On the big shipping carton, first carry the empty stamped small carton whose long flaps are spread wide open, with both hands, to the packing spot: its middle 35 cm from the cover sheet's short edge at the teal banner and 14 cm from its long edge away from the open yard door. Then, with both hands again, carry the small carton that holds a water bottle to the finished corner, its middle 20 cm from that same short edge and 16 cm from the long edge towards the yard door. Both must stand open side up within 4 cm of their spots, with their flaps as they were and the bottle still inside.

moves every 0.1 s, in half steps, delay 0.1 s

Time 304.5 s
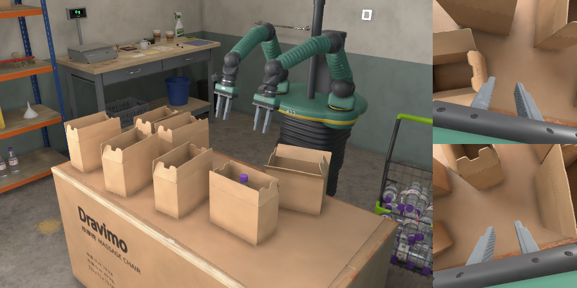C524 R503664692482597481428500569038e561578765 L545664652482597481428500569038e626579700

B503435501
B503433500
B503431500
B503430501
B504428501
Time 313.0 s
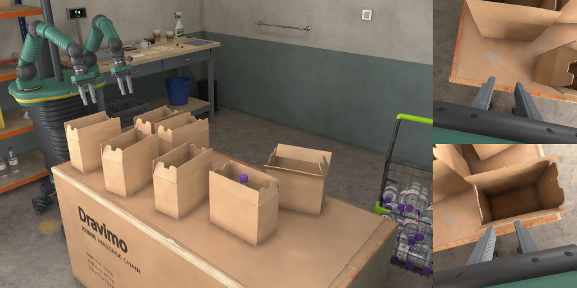C524 R338664744519597482430500428038e264578802 L378664785519597482430500428038e330579865

B503484514
B502488510
B501492507
hold
hold
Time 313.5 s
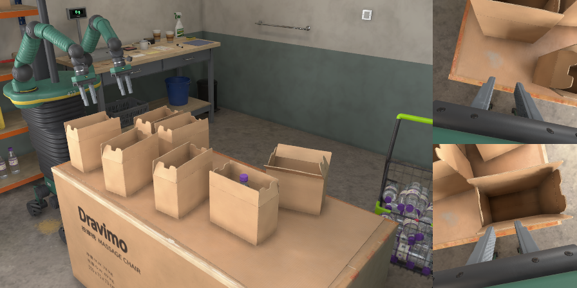C524 R339664742519597483434500425038e262578796 L377664784520597483433500425038e325579863

hold
hold
hold
hold
hold
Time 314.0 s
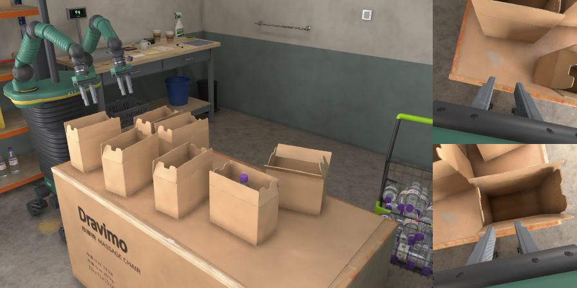C524 R340664742519597483434500425038e262578796 L378664785519597483433500425038e325579862

B500498502
B499494505
B499490508
B498485512
B498480516
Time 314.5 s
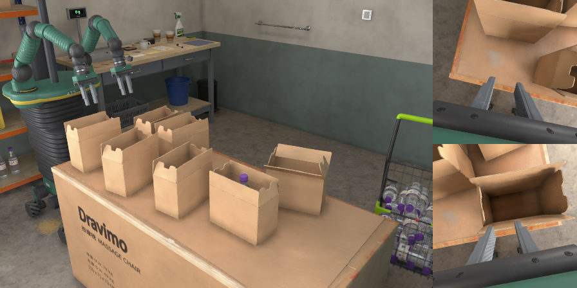C524 R340664743519597483435500424038e262578794 L377664786520597483435500424038e323579862

B497476519
B497472522
B496468526
B496464530
B496460533
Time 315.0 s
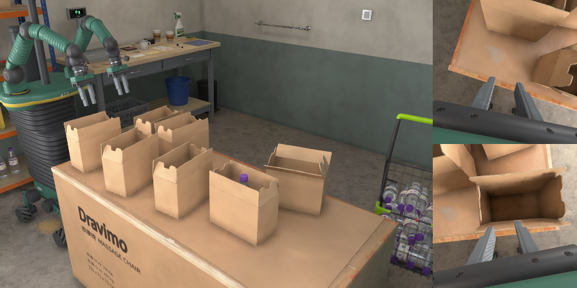C524 R339664740521597485442500419038e257578786 L372664787521597485441500419038e313579859

B496456535
B495453538
B495449541
B495446544
B495443546
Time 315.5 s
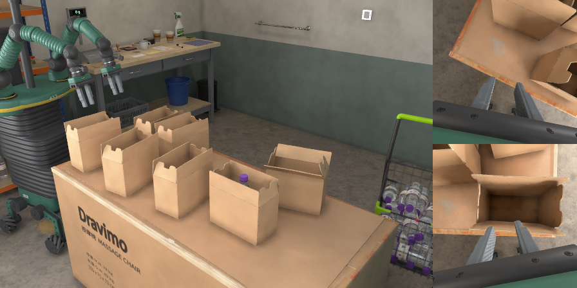C524 R337664737523597488454500411038e250578771 L364664788523597488454500411038e296579851

B494440549
B494437551
B495435552
B495433554
B494431556
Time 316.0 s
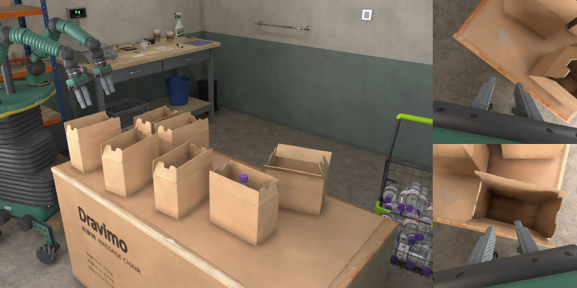C524 R336664733525597492472500404038e244578750 L352664788525596492472500404038e274579837

B494430557
B494428558
B494427559
B494426560
B495426560
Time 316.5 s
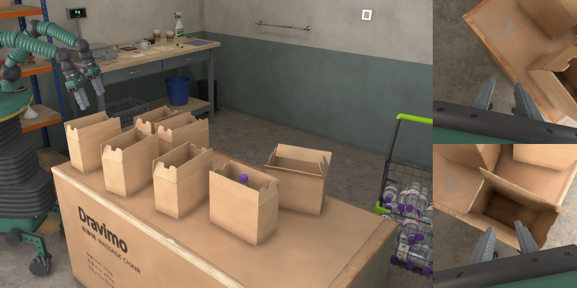C524 R336664728526597498494500400038e243578725 L340664785526597498493500400038e253579816

B494426560
B494426560
B494426560
B494426559
B494427558
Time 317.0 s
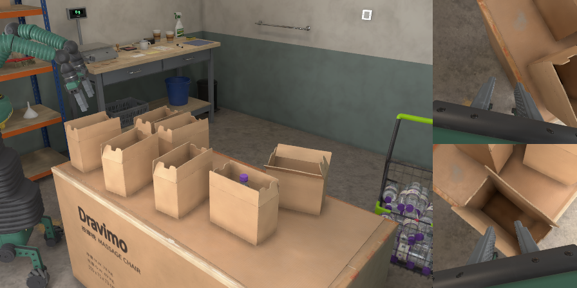C524 R338664723526597504517500401038e247578698 L328664779526597504517500401038e237579789

B495429558
B495430557
B494432555
B494434553
B495436552
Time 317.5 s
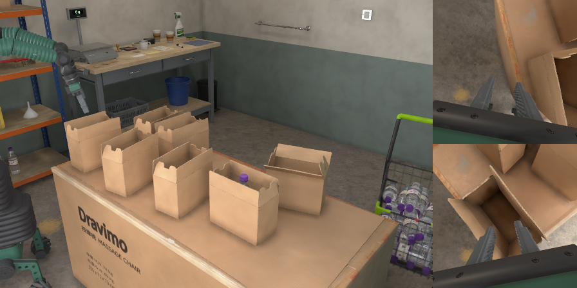C524 R340664718524597510538500407038e257578674 L319664771524597510537500407038e227579761

B495438550
B495441548
B495444546
B495447543
B495450540
